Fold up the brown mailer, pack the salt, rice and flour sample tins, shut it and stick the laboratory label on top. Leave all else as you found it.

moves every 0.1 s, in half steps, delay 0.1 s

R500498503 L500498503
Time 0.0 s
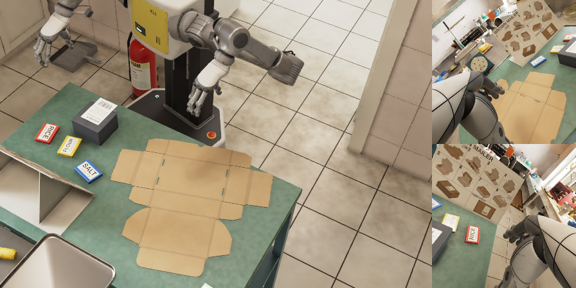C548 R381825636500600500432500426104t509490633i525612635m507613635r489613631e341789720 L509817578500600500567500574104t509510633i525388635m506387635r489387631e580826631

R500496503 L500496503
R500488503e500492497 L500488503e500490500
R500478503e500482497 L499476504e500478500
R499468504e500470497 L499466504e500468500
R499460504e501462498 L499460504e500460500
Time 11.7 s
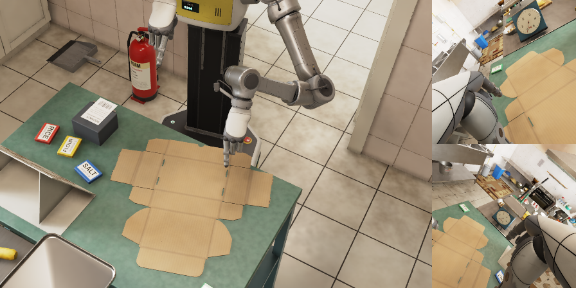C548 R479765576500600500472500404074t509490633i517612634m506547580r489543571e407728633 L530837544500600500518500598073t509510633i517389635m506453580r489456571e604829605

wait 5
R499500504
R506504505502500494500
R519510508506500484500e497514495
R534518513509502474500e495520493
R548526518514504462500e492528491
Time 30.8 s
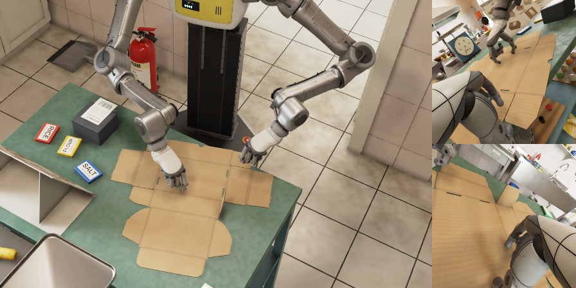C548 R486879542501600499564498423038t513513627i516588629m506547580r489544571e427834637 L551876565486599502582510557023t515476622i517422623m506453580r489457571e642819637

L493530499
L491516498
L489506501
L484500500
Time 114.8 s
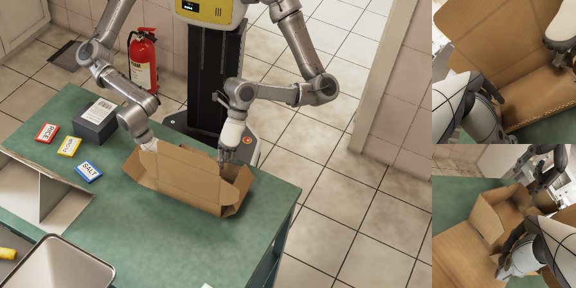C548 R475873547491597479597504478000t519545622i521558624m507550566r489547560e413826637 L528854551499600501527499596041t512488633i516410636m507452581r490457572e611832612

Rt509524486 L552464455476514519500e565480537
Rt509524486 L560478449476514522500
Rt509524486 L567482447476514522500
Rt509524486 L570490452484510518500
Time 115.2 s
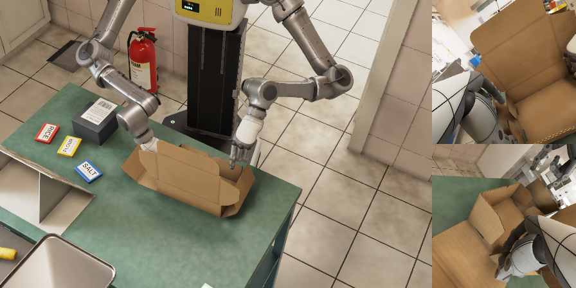C548 R475873547491597479597504478000t519545622i521558624m507550566r489547560e412826637 L537845541487598487535517592040t512488633i516410636m507453581r490457572e623827619

Rt509524486 L572496459493504515500
Rt509524486 L565500467498502511500
Rt510524486 L556502474501500508500
Rt510524485 L537502484
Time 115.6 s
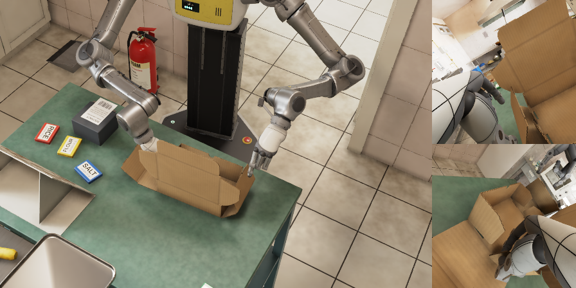C548 R475873547491597479597504478000t519545622i521558624m507550566r489547560e412826637 L551844532475595482537527589040t512488633i516410636m507453581r490457572e633823626

Rt510524486 L514500496
Rt510524486
Rt510524486
Rt510524486i502484491
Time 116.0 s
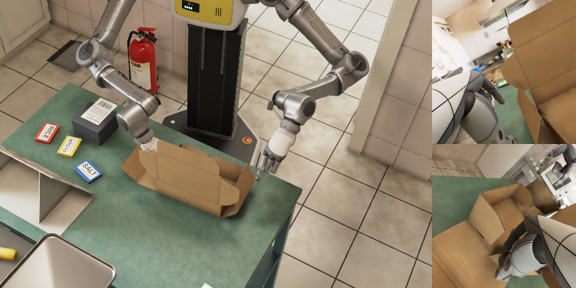C548 R475873547491597479597504478000t519545622i521558624m507550566r489547560e412826637 L556845530473595482536527589040t512488633i516410636m507453581r490457572e635821628

Rt510524485
R499504502t510524485
Rt510524486i503485492
Rt510524486
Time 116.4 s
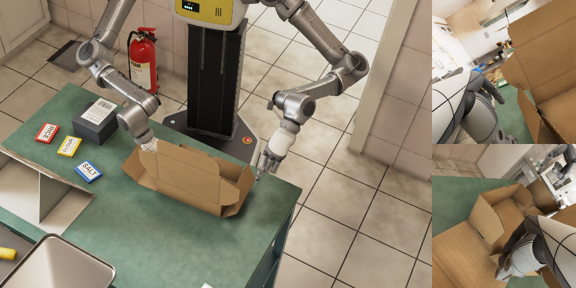C548 R475873547491597479597504478000t519545622i520559624m507549566r489547560e413826637 L556845530474595482536527589040t512488633i516410636m507453581r490457572e635821628

Rt510524486
Rt510524485
Rt510524485i503485491 L497498503
Rt510524485 Li500499500
Rt510524486i503485492 Lt499504501i501495501m499500507r500500502
Rt510524486 L499498502t498511502i504487501m498491529r499501519
Rt510524486 Lt497516501i506485501m498464549r498484546
Rt510524486 Lt497516498i506487499m500439544r497450556
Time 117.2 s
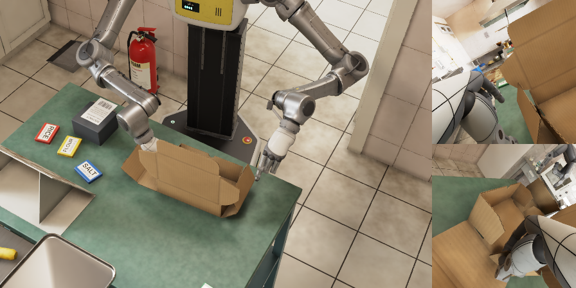C548 R475873547491597479597504478000t519545622i519559624m507550566r489547560e413826637 L556845530474595482536527589048t511493635i517404637m506453591r489458577e635821628

Rt510524485i503484491 Lt498511498i505490498m501445524r499435538
Rt510524485 Lr501447513
Rt510524485 Lm501489500r502477500
Rt510524486 Lr501490499
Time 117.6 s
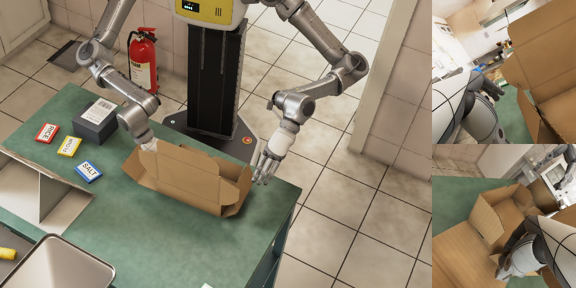C548 R475873547491597479597504478000t519546622i519559624m507550566r489547560e413826637 L556845530474595482536527589104t509510633i524388635m506391636r487397633e635821628

Rt510524486 L496502505500496500500
Rt510524486 L487518512503488500500r500497499
Rt510524486 L476534519503482500500m500499500
Rt510524486 L470542519501486498500
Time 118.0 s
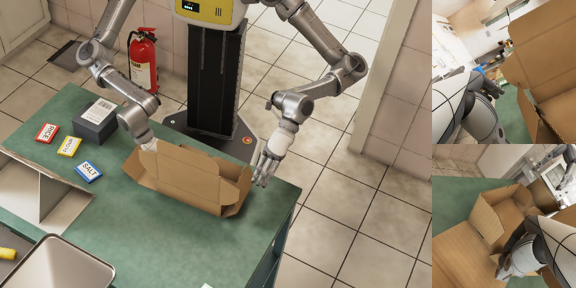C548 R475873547491597479597504478000t519546622i519559624m507550566r489547560e413826637 L555846531474595482533527591104t509510633i525388635m507388636r489387632e634824628

Rt510524486 L467540517
Rt510524485 L464528517500500497500
Rt510524485 L463516518498500496500
Rt510524486 L459506520498500496500
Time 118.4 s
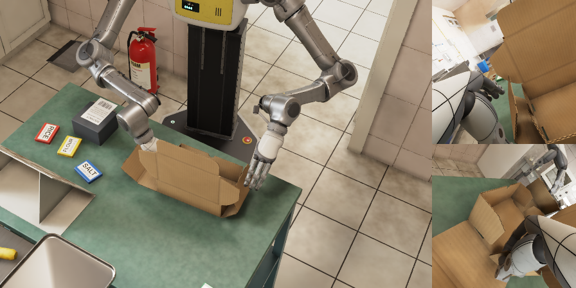C548 R475873547491597479597504478000t519546622i519559624m507550566r489547560e413826637 L549854534476595481527526593104t509510633i525388635m507387636r489387631e628833630

Rt510524486 L455504522497500495500
Rt510524486 L451508524497500492500
Rt510524486 L454516523495500488500
Rt510524485 L462522520493500486500
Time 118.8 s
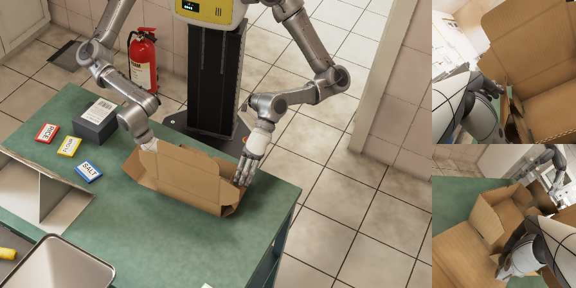C548 R475873547491597479597504478000t519546622i519559624m507550566r489547560e413826637 L540856538480596479528526592104t509510633i525387635m507387636r489387631e622838629

Rt510524485 L471522515493500486500
Rt509524486 L482520508496502489500
Rt509524486 L489514507498502493500
Rt509524486 L495510503498500496500i500501501
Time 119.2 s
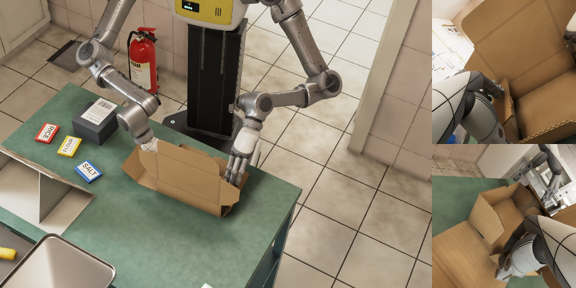C548 R475873547491597479597504478000t519545622i519559624m507550566r489547560e413826637 L535860541489596475531528591104t509510633i525387635m507387636r489387631e616842628

Rt509524486 L497508503500500497500
Rt509524486 L499504502500500497500
Rt509524486 L499502502i501502501
Rt509524486
